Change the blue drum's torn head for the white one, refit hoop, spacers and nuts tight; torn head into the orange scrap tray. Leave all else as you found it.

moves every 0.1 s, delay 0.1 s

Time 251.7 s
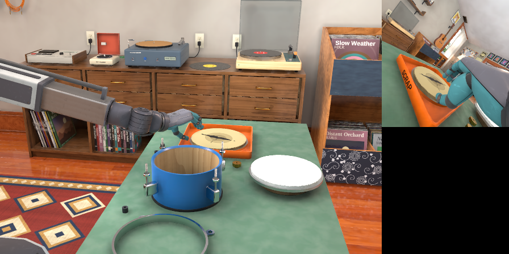C520 R500625589550578537563438546042t515519622i521577623m504575623r488576619l473577607e435599557

R500474500i500498500
R500465500
R500460500
R501459500
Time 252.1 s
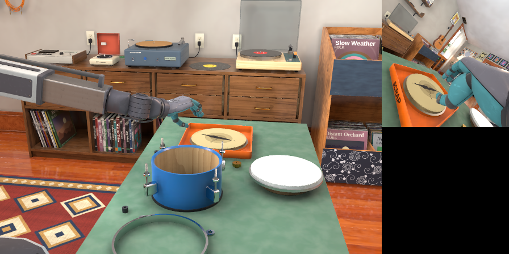C520 R500612589550578537563438547040t515520622i521575623m504575623r488576619l473577607e435589557

R501463500
R500471500
R500480500
R501489500
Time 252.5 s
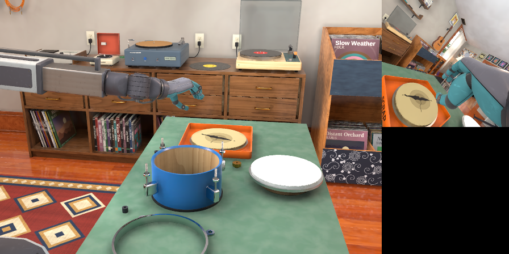C520 R500597589550578537563438547040t515520622i521575623m504575623r488576619l473577607e435575557

R501496500
hold
hold
B500498500
B502493500
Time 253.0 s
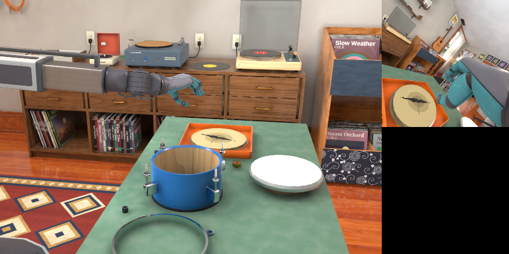C520 R500595589550578537563438546040t515520622i521575623m504575623r488576619l473577607e435573557

B504484500
B506476500
B508468500
B510460500
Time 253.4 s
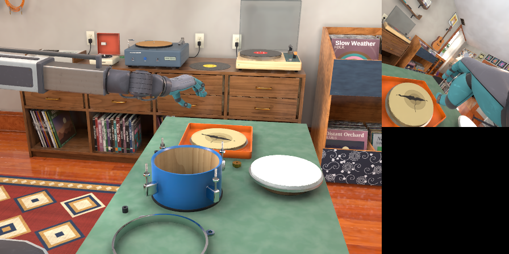C520 R503595584550578537563438546040t515520622i521575623m504575623r488576619l473577607e438573552

B512453500
B513447500
B515443500
B516438500
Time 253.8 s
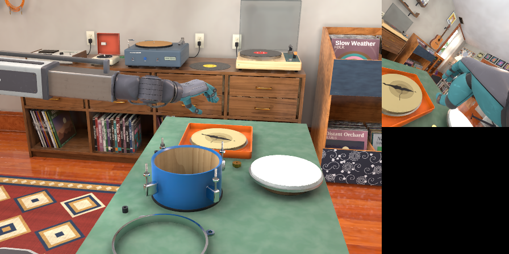C520 R513595566550578537563438546040t515520622i521575623m504575623r488576619l473577607e447573534

B517434500
B517432500
B517431500
B517430500
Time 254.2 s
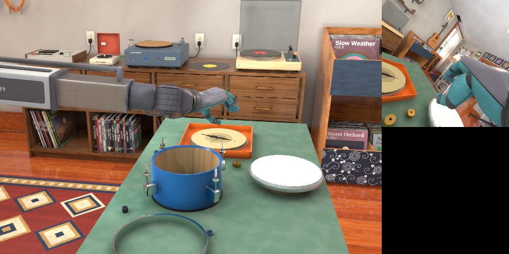C520 R527595541550578537563438546040t515520622i521575623m504575623r488576619l473577607e461573509

B517431500
B517434500
B516437500
B515440500
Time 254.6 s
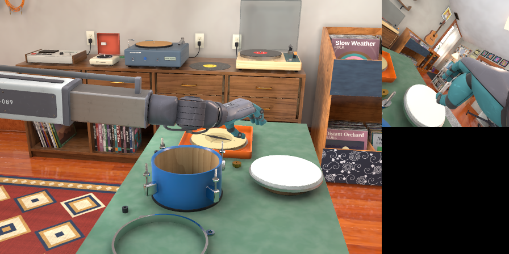C520 R542595514550578537563438546040t515520622i521575623m504575623r488576619l473577607e474572484

B514445500
B513451500
B511457500
B510463501
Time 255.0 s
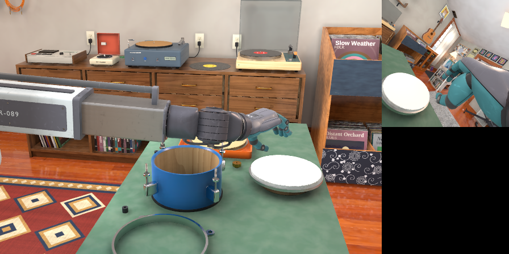C520 R552595492550578537563438546040t515520622i521575623m504575623r488576619l473577607e486572462

B510471502
B507479501
B503488499
hold
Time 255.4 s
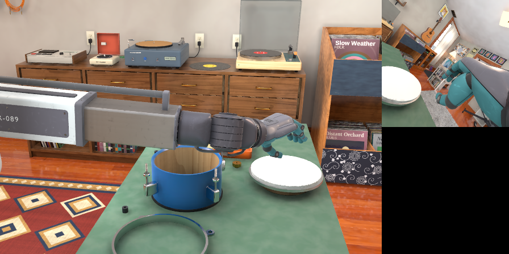C520 R560595482550578537563438547040t515520622i521575623m504575623r488576619l473577607e495573449

hold
hold
hold
hold
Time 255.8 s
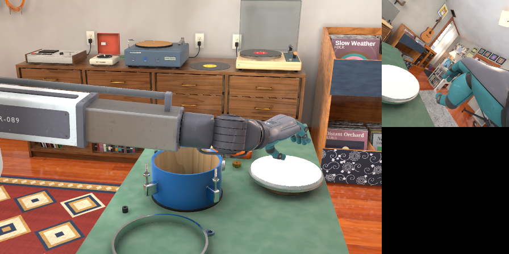C520 R560594480550578537563438546040t515520622i521575623m504575623r488576619l473577607e495573446

hold
hold
hold
R501494501501498500500t500499500i500501500m500501500r500501500l500501500
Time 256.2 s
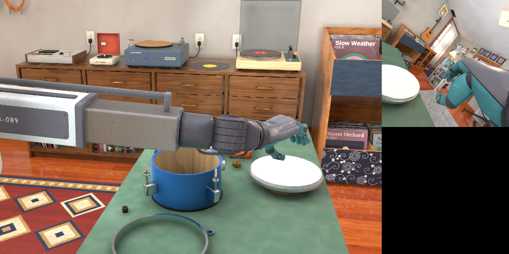C520 R559595480550578537563438546040t515520622i521575623m504575623r488576619l473577607e495573446

R502485504501496499500t500498500i500502500m500502500r500502500l500502500
R503479512502494499500
R503479520503492498500
R503494525503490498500
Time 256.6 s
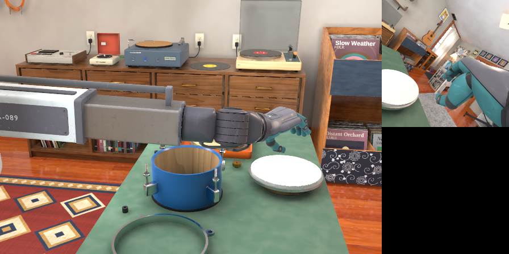C520 R560588483549577540560436549043t515518622i521576623m504577623r488577619l473579607e497569447

R503516526503488498500
R503537520504486497500
R503551512506484496500
R503559506506483496500
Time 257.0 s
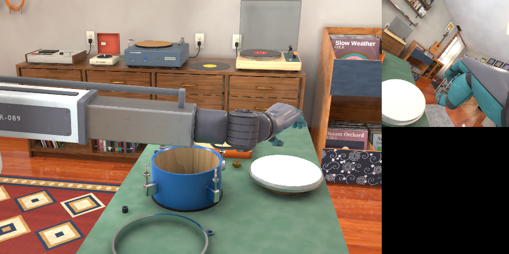C520 R560592493544573552549432555044t515518622i521577623m504577623r488578619l473579607e504575450

R503560503505483497500
R502555501504485497500
R502548500503488498500
R501538499503492499500
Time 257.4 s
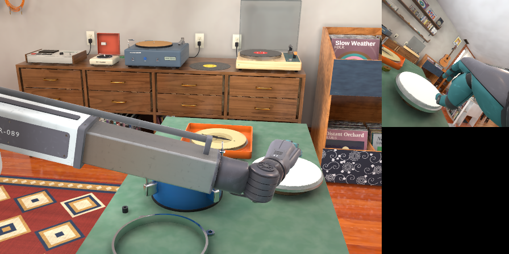C520 R561616496534567566531426559044t515518622i521577623m504577623r488578619l473579607e515600446

R501529499502494499500
R501517499
hold
R501502499
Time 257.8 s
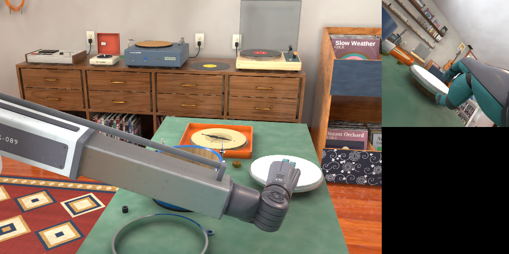C520 R560628496529564571523423559044t515518622i521577623m504577623r488578619l473579607e520613444

hold
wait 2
R502502499
hold
R502502499
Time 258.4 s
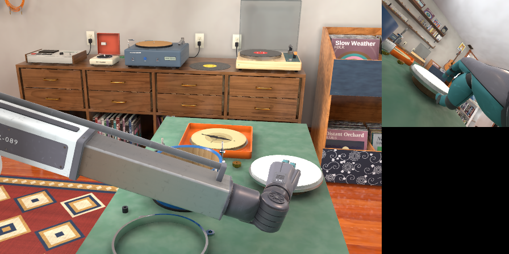C520 R561628496528564571524423560044t515518622i521577623m504577623r488578619l473579607e520613444

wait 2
R501502499
R501504501
R501508505
R500511508
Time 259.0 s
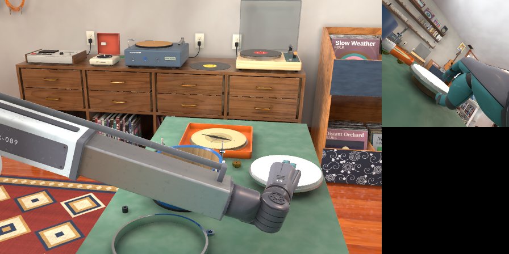C520 R561629497528564571524423560044t515518622i521577623m504577623r488578619l473579607e520613444

R500512508
R500512509
R500512509
R502511510m500499500r500499500
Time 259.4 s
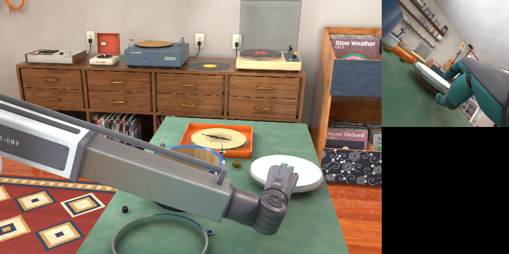C520 R560633501528564571524423560044t515518622i521577623m504577623r488578619l473579607e520616447

R505508513
R507505515t500501500i500499500l500499500
R507503515
R506499512t500500501r500498500l500498500
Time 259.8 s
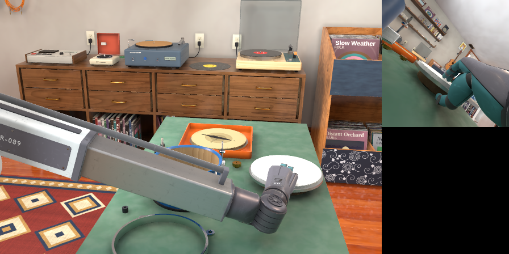C520 R562635506528564571524423560043t515518622i521576623m504576623r488577619l473579607e521619452

R504493507502499500500t500505500i500496500m500498500
R502488502503499499500t500501500i500497500m500499500r500499500l499496501
R501484499505500498500i500497500m500496500r500497500
R501482498507501497500t500505499i500496500m500498500r500494500l500495501
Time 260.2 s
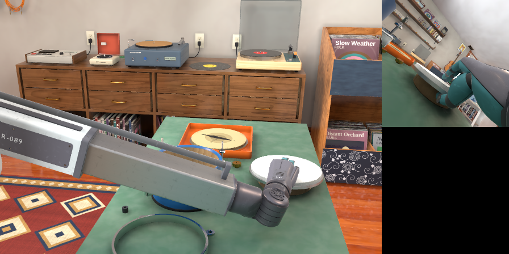C520 R563631509528562573522421558039t515520622i521573623m504575623r488575619l472576607e523617455

R501481499510500497500t501512497i500493499m500497499
R502480502511500496500t501515497i500492499m500497499r500495500l500496500
R504481505510500496500t501516496i500491498m500495499r500496500l500496500
R504482507509500497500t501509498i500495499l500496500
